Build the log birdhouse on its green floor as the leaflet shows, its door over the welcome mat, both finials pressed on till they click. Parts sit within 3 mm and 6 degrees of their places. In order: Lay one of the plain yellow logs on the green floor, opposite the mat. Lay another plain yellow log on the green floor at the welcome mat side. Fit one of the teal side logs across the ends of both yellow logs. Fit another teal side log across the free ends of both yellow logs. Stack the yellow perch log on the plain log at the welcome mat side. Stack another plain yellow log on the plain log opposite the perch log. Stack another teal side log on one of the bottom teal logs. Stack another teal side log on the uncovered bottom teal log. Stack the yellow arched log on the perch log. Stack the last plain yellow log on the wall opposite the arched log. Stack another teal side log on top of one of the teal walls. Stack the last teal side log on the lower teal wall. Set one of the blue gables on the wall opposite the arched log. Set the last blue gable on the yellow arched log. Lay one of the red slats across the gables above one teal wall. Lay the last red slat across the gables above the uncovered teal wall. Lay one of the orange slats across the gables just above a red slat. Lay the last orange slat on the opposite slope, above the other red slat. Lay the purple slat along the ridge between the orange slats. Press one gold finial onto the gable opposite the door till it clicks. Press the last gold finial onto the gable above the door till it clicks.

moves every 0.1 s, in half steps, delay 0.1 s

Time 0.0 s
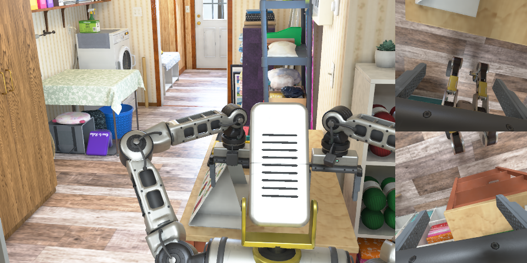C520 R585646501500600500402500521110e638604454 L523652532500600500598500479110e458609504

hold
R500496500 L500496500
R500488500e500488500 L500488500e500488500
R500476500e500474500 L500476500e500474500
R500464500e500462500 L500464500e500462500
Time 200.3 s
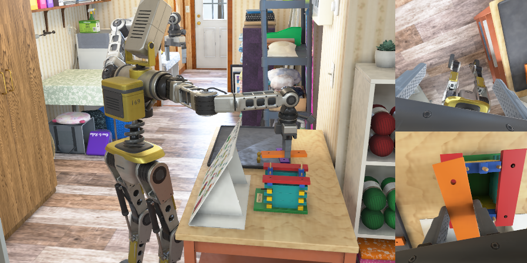C520 R578661607500600501493501400039e507609614 L472607804500600500572500431110e402564815

R497500443497516501500
R498500462499510502500
R500500483
R500500496
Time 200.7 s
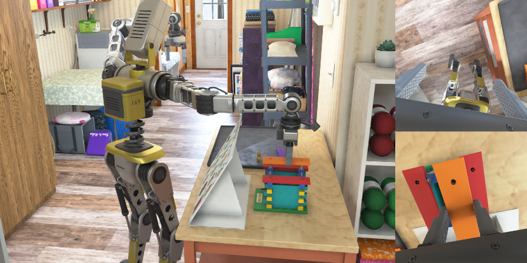C520 R578661595500600500482500402039e509609615 L472607804500600500572500431110e402564815

R500500500498500499500
hold
hold
R500530500
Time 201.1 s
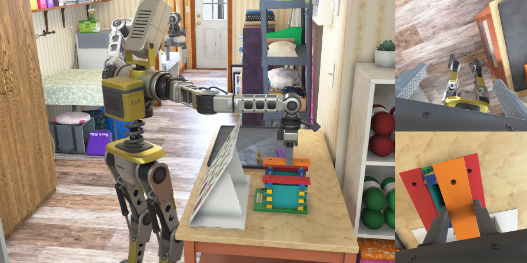C520 R578662595500600500482500402039e508609614 L472607804500600500572500431110e402564815

R503556499e502518501
R503552499e500522500
R502532501e500514500
R500518500
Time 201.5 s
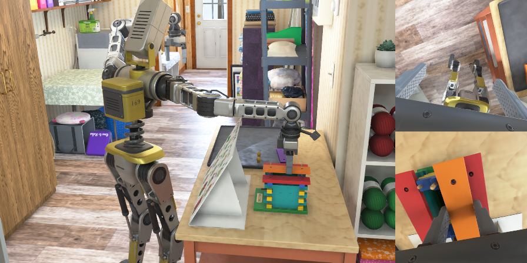C520 R578671595500600500481500402039e509612614 L472607804500600500572500431110e402564815

R500512500
hold
hold
hold
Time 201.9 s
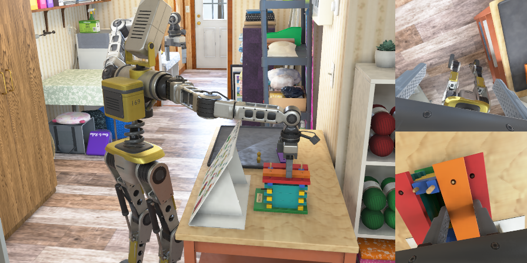C520 R578673595500600500481500402039e509613614 L472607804500600500572500431110e402564815

R500500500500500500510
R500500500500500500506
hold
hold
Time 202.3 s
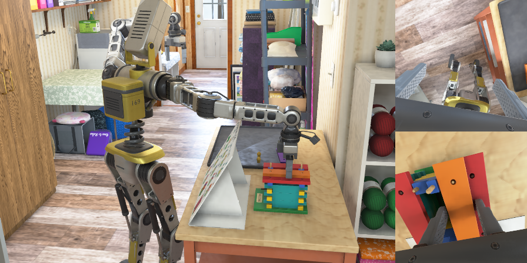C520 R578673595500600500481500402045e509613614 L472607804500600500572500431110e402564815

R500488500
R500464500
R500446515500494500500
R502438544500486500500
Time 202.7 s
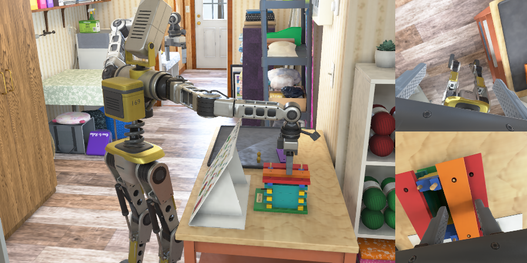C520 R578666596500600500483500401045e508611614 L472607804500600500572500431110e402564815

R505450578500478500500
R508472607500472500500e496500498
R510490623500468500511
R512498630502468501500
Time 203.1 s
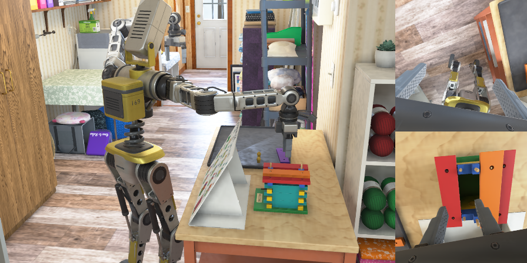C520 R580659617501600499502499400056e508609614 L472607804500600500572500431110e402564815

R507502630502468501500
R501506630502468501500
R493512627502468501500
R489520627500468500500e537508520
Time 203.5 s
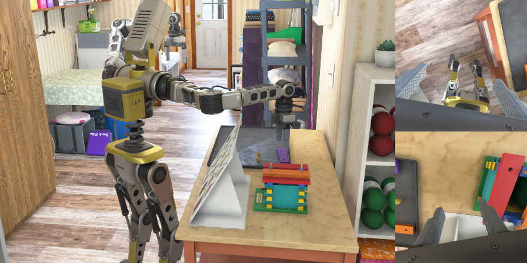C520 R580660644500600500526500403056e513609617 L472607804500600500572500431110e402564815

R485528626500468500500e542510524
R482536622502468501500e543510526
R477540620502468501500e546510530
R473542619502468501500
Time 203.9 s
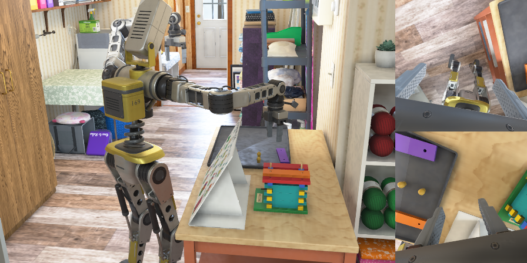C520 R576668671500600500548500412056e523611622 L472607804500600500572500431110e402564815

R469542617500468500500
R466544616500470500500
R461542616502470501500
R458540614502468501500
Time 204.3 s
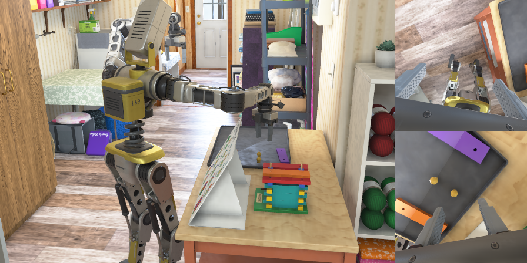C520 R569677696500600500567500426056e534614633 L472607804500600500572500431110e402564815

R453536615500468500500
R449532613500468500500
R451524603502470501500
R456516586502476501500
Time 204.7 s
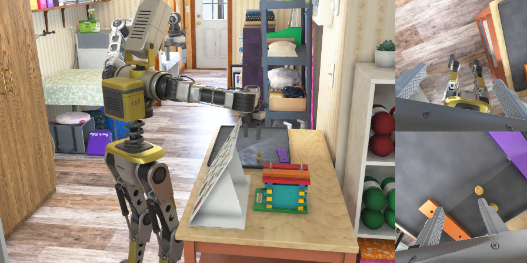C520 R558684719500600499582500443056e545619649 L472607804500600500572500431110e402564815

R465508564501482498500e524504553
R476502544501488498500e515498537
R488500525502494501500e507504520
R494500509e501506507
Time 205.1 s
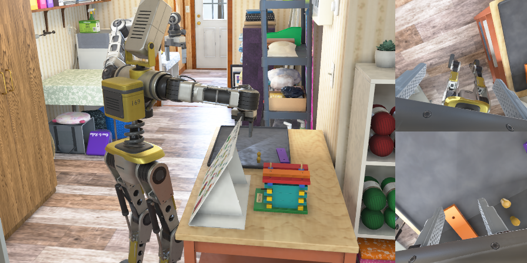C520 R553685730500600500588500452056e549621658 L472607804500600500572500431110e402564815

hold
hold
hold
B498500495
B493500481
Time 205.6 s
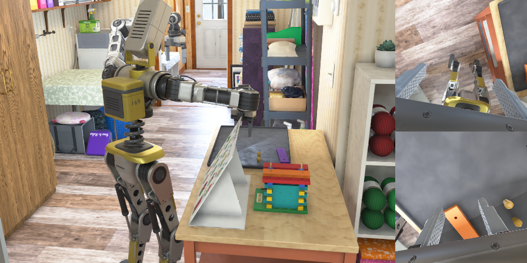C520 R552685730500600500587500452056e548621658 L472607804500600500572500431110e402564815

B486500463
R500500496 L500498496 B481501449
B479501444
L501500498 B480501449
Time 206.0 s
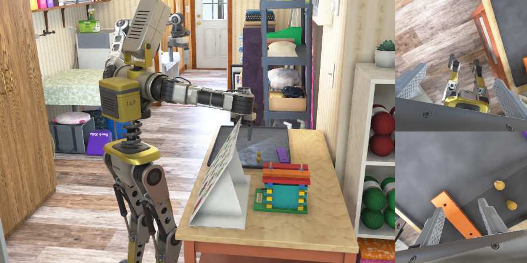C520 R549685711500600500581500442056e535621637 L478607794500600500564500423110e411564813

B485501462
B493500481
R501500503 L500500504
R502500505
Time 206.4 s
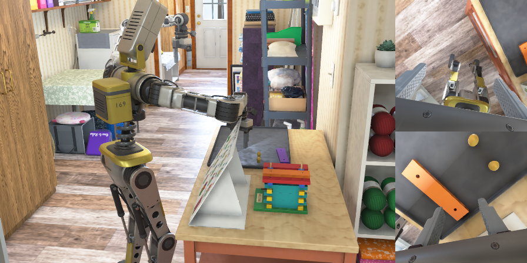C520 R544685696500600501575500434056e526621627 L482607785500600500556500417110e416564811

R501500503 L499500502
hold
L498500499
hold
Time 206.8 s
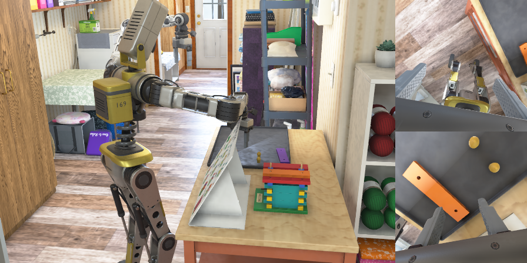C520 R545685697500600500576500435056e527621628 L482607786500600500556500417110e415564812

hold
hold
R490502520500480500500
R481504536500462500500
R484502528500470500500
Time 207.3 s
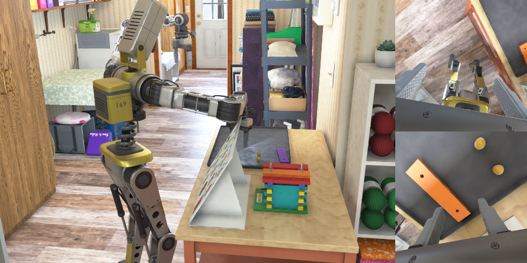C520 R543685701500600500584500445056e528622630 L482607786500600500556500417110e415564812

R494500510
hold
hold
hold
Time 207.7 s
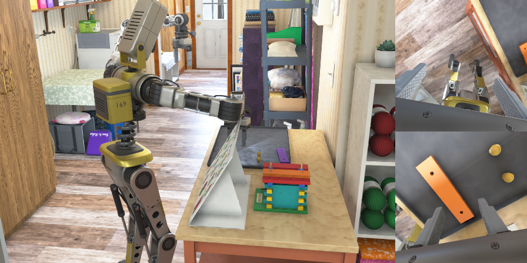C520 R542685702500600500586500450056e529622631 L482607786500600500556500417110e415564812

Re503484503
Re505470504
Re506464507
Re506466507
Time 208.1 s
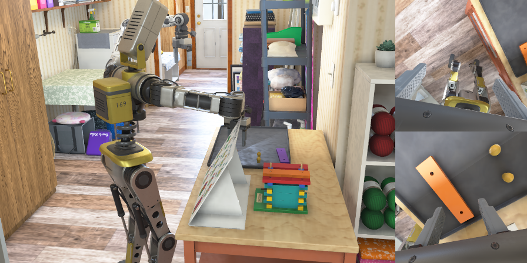C520 R542685702500600500586500449056e529617632 L482607786500600500556500417110e415564812

Re505466509 Le502502501
R500500500e505464509 Le502502501
Re504462512
Re503460514
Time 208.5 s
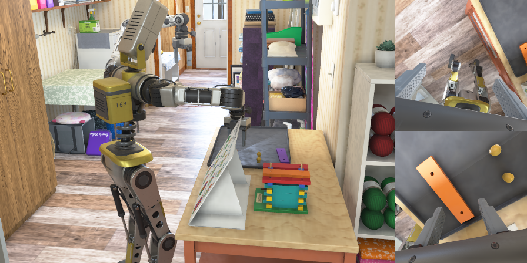C520 R542685702500600500586500449056e530609634 L482607786500600500556500417110e415564812

Re502460512
Re501460513
Re501456520
Re500456522
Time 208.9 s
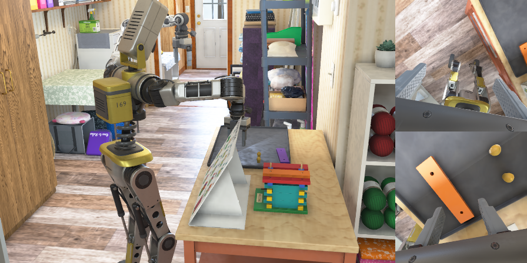C520 R542685702500600500586501449056e530600637 L482607786500600500556500417110e415564812

hold
Re500486506
hold
hold
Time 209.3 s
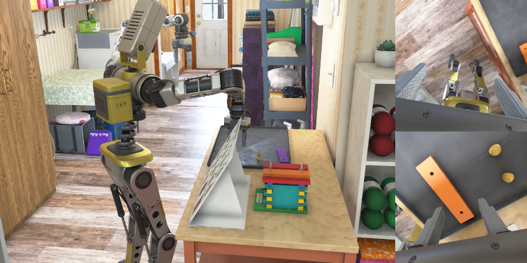C520 R542685702500600500586500449056e530596639 L482607786500600500556500417110e415564812

hold
R487502527498472499500e510514517
R473504551498446499500e519532532
R473504550500448500500e517530533
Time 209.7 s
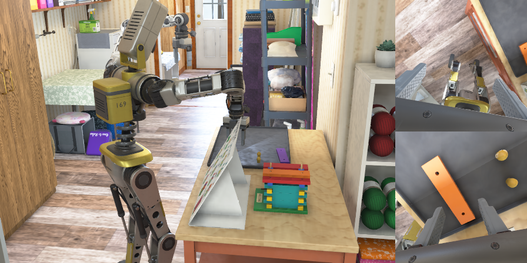C520 R540685707500600500594500467056e532599643 L482607786500600500556500417110e415564812

R485502533502466501500e510522519
R494502515502482501500e504512510
R498502506500494500500e502504501
R499500502e501502498
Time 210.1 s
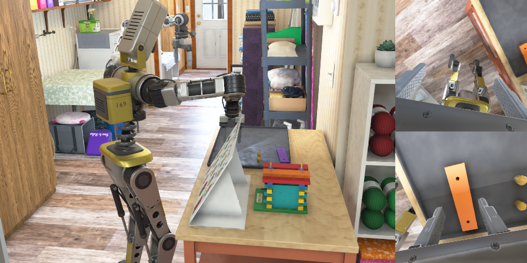C520 R537686712500600500599500483056e534602646 L482607786500600500556500417110e415564812

hold
hold
R500526494
R498550488e503530497
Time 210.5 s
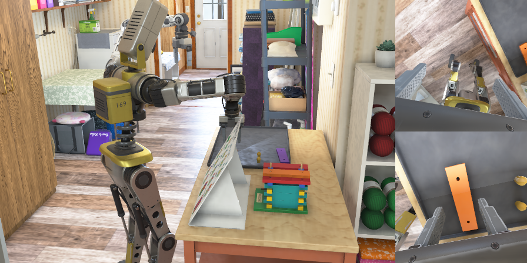C520 R537688711500600500599500483056e534603646 L482607786500600500556500417110e415564812

R499560487e503542497
R500558489
R499548493
R499534497
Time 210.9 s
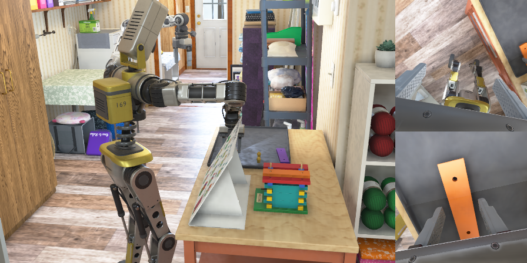C520 R537700709500600500599500483056e535610646 L482607786500600500556500417110e415564812

R500522500
R500514500
hold
R500502500
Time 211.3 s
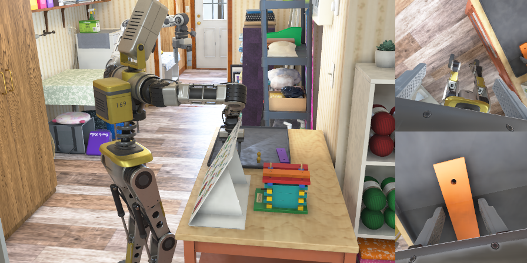C520 R537703709500600500599500483056e535612647 L482607786500600500556500417110e415564812

R500500500500500500460
R500500500500500500460
R500500500500500500460
R500500500500500500490
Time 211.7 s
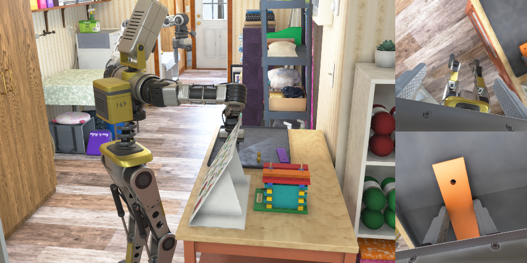C520 R537703709500600500599500483039e535612647 L482607786500600500556500417110e415564812

R500500500500500500490
R500500500500500500490
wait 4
R500476500
R503450499500504500500
R512426492500514500500
R527414481500526500500
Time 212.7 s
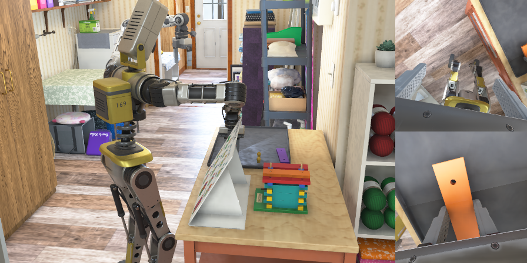C520 R538694708500600500598500478039e534609643 L482607786500600500556500417110e415564812

R553418461500536500500
R575432442500542500500e475480449
R590448433500544500500
R594456428500544500500
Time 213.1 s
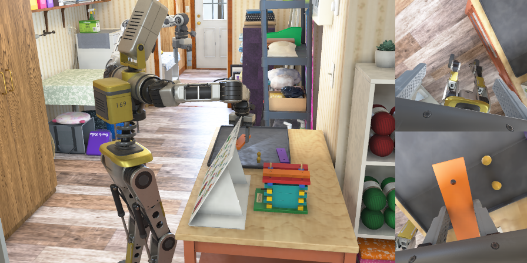C520 R553679698500600501587500451039e529605632 L482607786500600500556500417110e415564812

R593460426498544499500
R590458422498544499500
R577454413498544499500
R562452402500544500500
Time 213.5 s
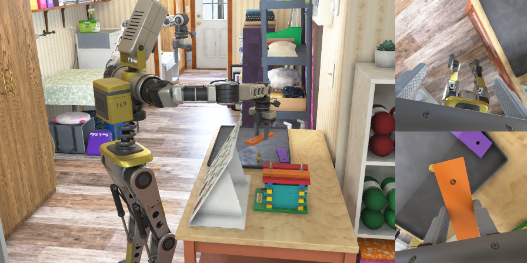C520 R571670680500600500567500426039e525605626 L482607786500600500556500417110e415564812

R549456395500544500500e474500463
R542464387498544499500e473498465
R533478382498544499500
R524490378498544499500
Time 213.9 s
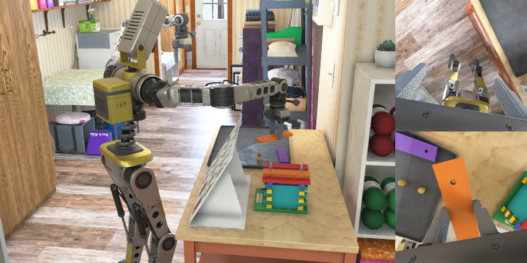C520 R580662657500600501539500408039e520606618 L482607786500600500556500417110e415564812

R515496374498544499500
R508498374498544499500
R500500373500544500500
R494500377500544500500
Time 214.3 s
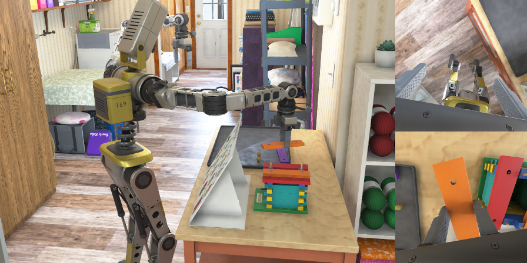C520 R582661630500600501507501400039e513610611 L482607786500600500556500417110e415564812

R491500395498538499500
R491500416498530499500
R493500443497520501500
R495500464499512502500
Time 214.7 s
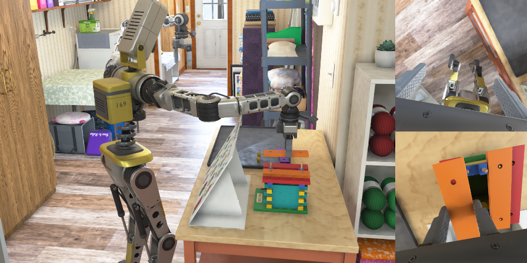C520 R580661611500600500484500401039e509613607 L482607786500600500556500417110e415564812

R499500482500506500500
hold
hold
hold
hold
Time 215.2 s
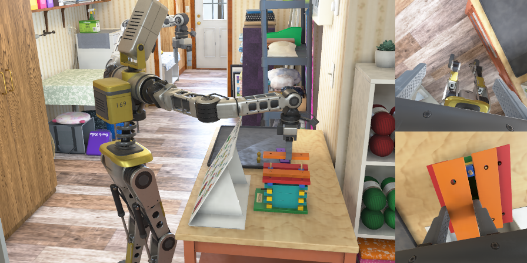C520 R580662609500600500481500402039e508613607 L482607786500600500556500417110e415564812

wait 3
R501528503
R503556503
R502554501
R501532498
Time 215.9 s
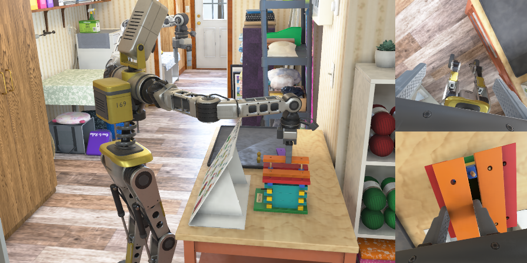C520 R581669609500600500481500402039e509614607 L482607786500600500556500417110e415564812

R500518500
R500512500
hold
hold
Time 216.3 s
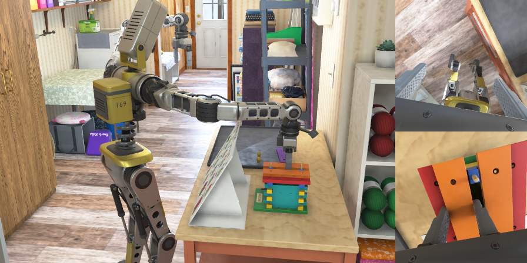C520 R581673609500600500481500402039e509614607 L482607786500600500556500417110e415564812

R499500502
hold
R500500500500500500510
R500500500500500500506
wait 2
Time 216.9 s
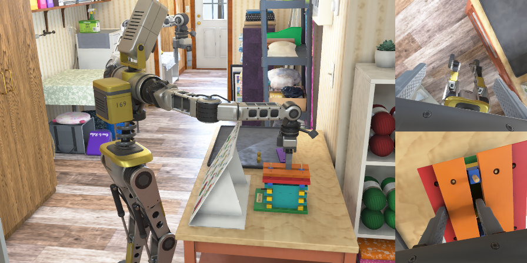C520 R581673609500600500481500402045e509614607 L482607786500600500556500417110e415564812

R500496500
R500478500
R500456504500498500500
R503442525500486500500
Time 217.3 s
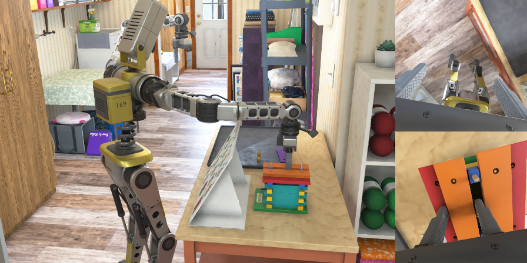C520 R581670609500600500482500402045e508614607 L482607786500600500556500417110e415564812

R507440552500470500500
R514458583500456500500
R516480608500450500500
R518494620499448502500e535474536
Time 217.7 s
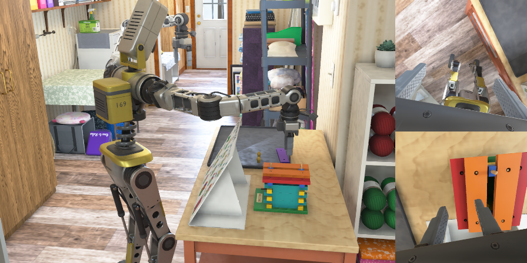C520 R583659622500600500506500400045e513611610 L482607786500600500556500417110e415564812

R517500622500448500500e539468542
R518504620500448500500
R516510619500446500500
R517524617502446501500
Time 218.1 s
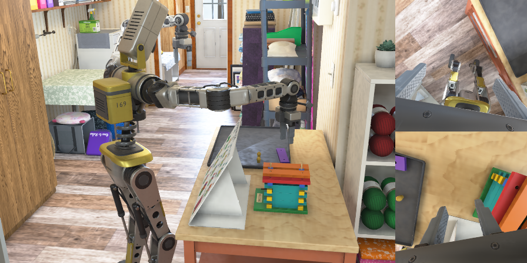C520 R586660648500600499544499410045e522605621 L482607786500600500556500417110e415564812

R517538613502448501500
R516550608500448500500
R515556606501448498500
R513558605503448499500
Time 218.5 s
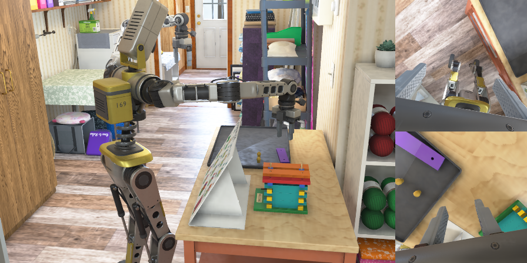C520 R590668672500600499575500434045e531605636 L482607786500600500556500417110e415564812

R516558604503446499500
R516558604500446500500
R515552606500448500500
R513540594501456498500
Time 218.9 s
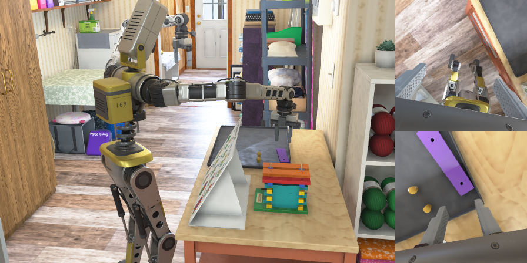C520 R593681695499600500595501468045e537611656 L482607786500600500556500417110e415564812

R512526576501466498500
R509512553501476498500
R505504535501484498500
R504500517500492500500
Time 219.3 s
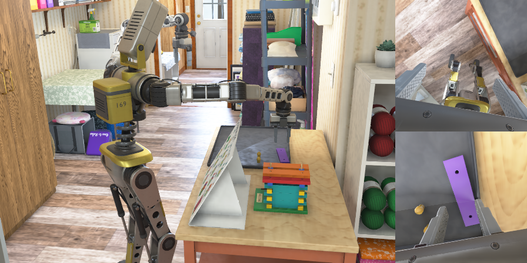C520 R595686709500600500600500491045e537615669 L482607786500600500556500417110e415564812

hold
hold
hold
hold
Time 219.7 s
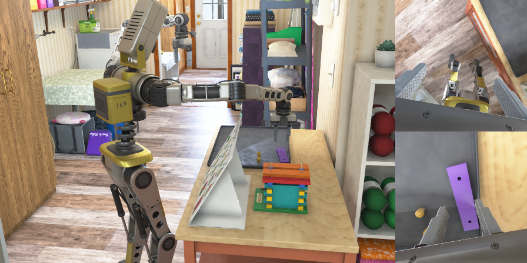C520 R595686711500600500600500493045e537615671 L482607786500600500556500417110e415564812

hold
R499500497
hold
hold
hold
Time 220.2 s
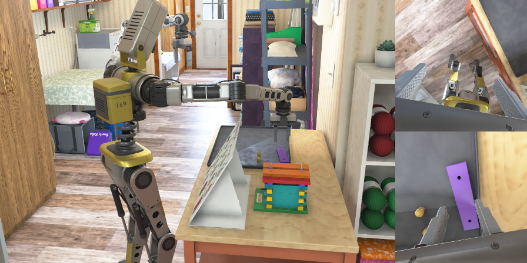C520 R595686710500600500600500493045e537615670 L482607786500600500556500417110e415564812

R517518490500500485460
R534536479499500471460
R539544473499500465473
R538542477498498467500e501500477
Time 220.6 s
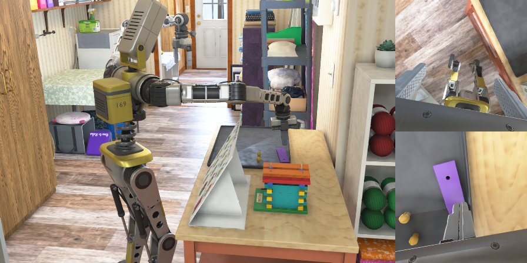C520 R601692707516599499598484493000e537616665 L482607786500600500556500417110e415564812

R523540486498498478500e499504491
R509536495499500491500e499516502
R501530498
R500518500
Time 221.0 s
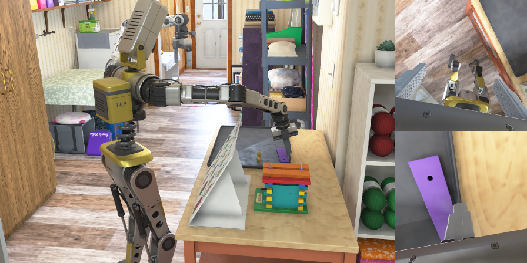C520 R604699705526597498596474494000e537618664 L482607786500600500556500417110e415564812

R491508501
R482502501
R480498502
R480498502
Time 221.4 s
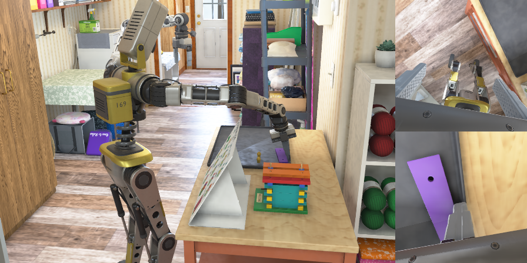C520 R601700705526597498596474494000e537617662 L482607786500600500556500417110e415564812

R487492501
R496482498
R501470498
R497462501499500502540
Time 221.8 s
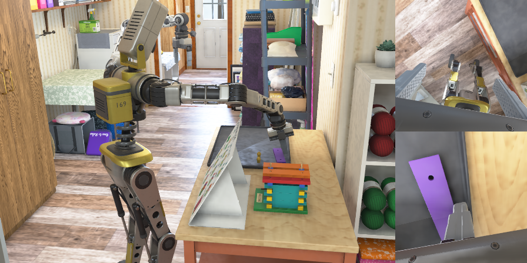C520 R599697705526597498596474494000e537615660 L482607786500600500556500417110e415564812

R487462512500500515540
R475470520501500529540
R470474527503500536514
R470476525502500533500
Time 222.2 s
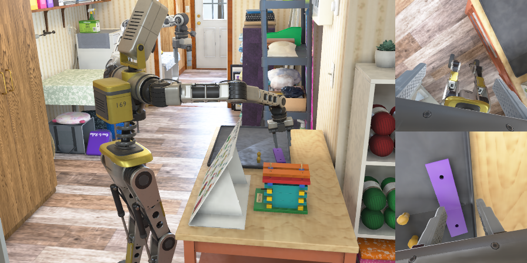C520 R595690709509600499599491493053e537614664 L482607786500600500556500417110e415564812

R481484516502500520500
hold
R498500499
hold
